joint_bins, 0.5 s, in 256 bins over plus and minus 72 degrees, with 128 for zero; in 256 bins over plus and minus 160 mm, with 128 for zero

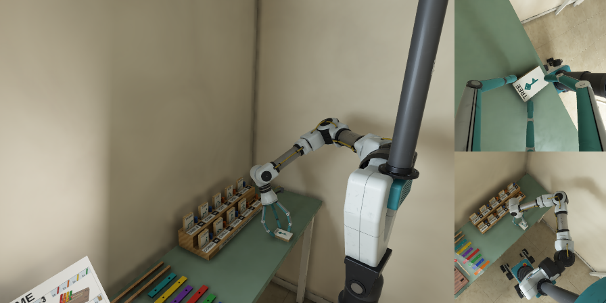R joints 93 40 -121 103 105 -76 -73, 434 -224 31, -41 -7 -91, -59 78 21, 71, tips 0 -42 200, 36 21 200, -36 21 200. Torso joints 392. Base. Camera -147 762 847, 64 -68 -35, -73 -68 0

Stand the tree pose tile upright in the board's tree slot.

127 128 128 127 128 128 127 60 128 137 126 117 122 126 137 121 126 128 128 128 128
